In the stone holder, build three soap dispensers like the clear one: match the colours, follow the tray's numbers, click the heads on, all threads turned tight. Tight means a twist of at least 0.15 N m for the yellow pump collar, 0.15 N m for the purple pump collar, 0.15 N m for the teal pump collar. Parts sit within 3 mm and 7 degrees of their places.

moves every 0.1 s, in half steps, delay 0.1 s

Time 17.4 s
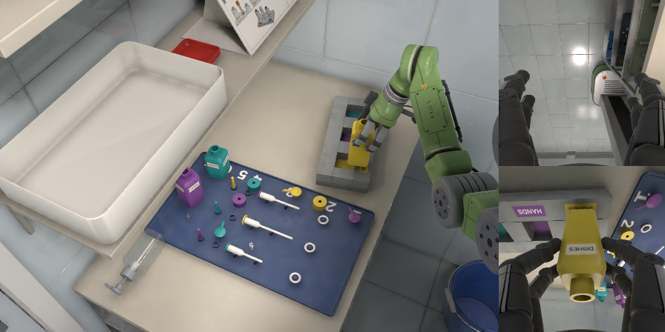C550 R556718456467594509473500404046t518469646i518531646m482531646r482469646e584678376 L433705281500600500550500586126t518574647i518426647m482426647r482574647e507660271

hold
hold
R494500501502498504500
R486504503503498508500
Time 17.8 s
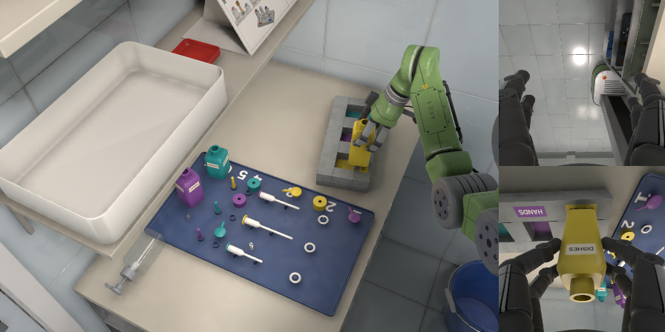C550 R556718456467594510473500404046t518469646i518531646m482531646r482469646e584678376 L433705281500600500551500586126t518574647i518426647m482426647r482574647e507660271

R479508506503498512500
R475510506503498514500
R484514503503500510500
R494516499
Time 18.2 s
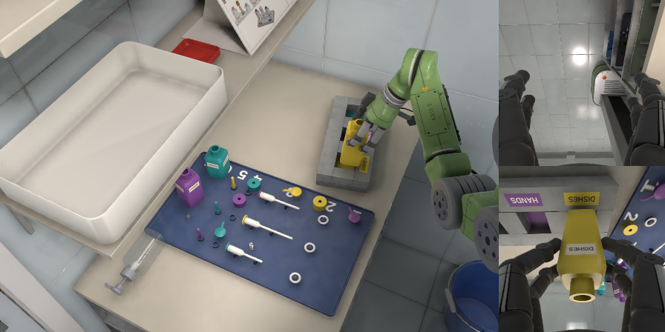C550 R551719458460591510474500403046t518469646i518531646m482531646r482469646e584680376 L433705281500600500551500586126t518574647i518426647m482426647r482574647e507660271

R500512498
R502506498500500496500
R498506500499500492500
R492506501497500490500
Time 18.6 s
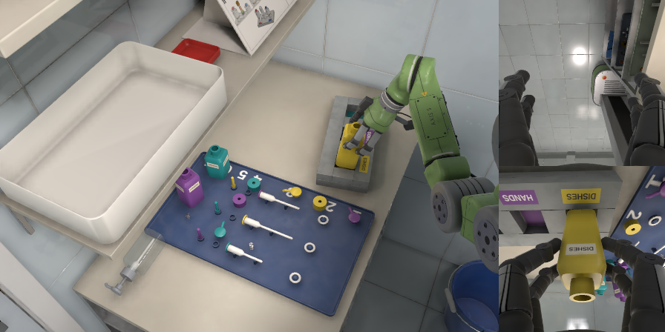C550 R550722458459591511474500403046t518469646i518531646m482531646r482469646e584681376 L433705281500600500551500586126t518574647i518426647m482426647r482574647e507660271

R494504499497500492500
hold
R502498498
hold
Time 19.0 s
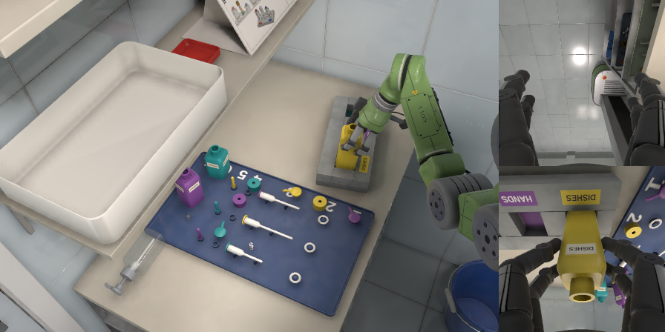C550 R549723458464593510474500403046t518469646i518531646m482531646r482469646e583680377 L433705281500600500550500586126t518574647i518426647m482426647r482574647e507660271

hold
hold
R498504500500500496500
R496508500499500494500
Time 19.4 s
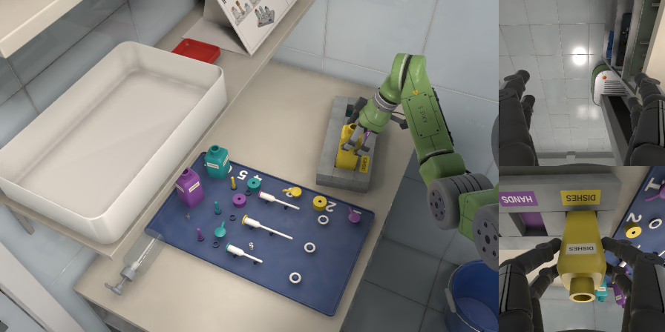C550 R549723458464593510474500403046t518469646i518531646m482531646r482469646e583680377 L433705281500600500550500586126t518574647i518426647m482426647r482574647e507660271

R496514500
R498518500
R500516500500500498500
R502512498t500508498i500488497m500487497r500513497
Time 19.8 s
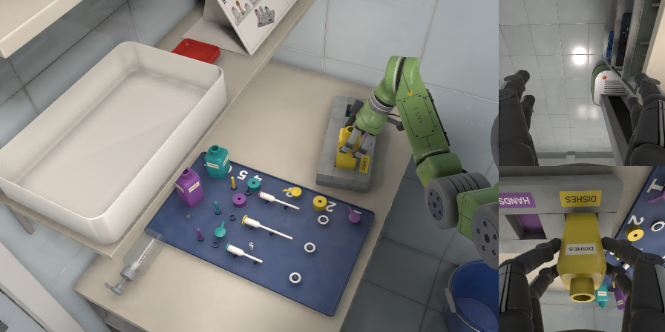C550 R548727458467594509474500403046t518469646i518531646m482531646r482469646e582681378 L433705281500600500551500586126t518574647i518426647m482426647r482574647e507660271

Rt500503499i500496499m500496499r500504499
Rt500499500i500501500m500501500r500499500
Rt500499500i500501500m500501500r500499500
Rt500499500i500501500m500501500r500499500
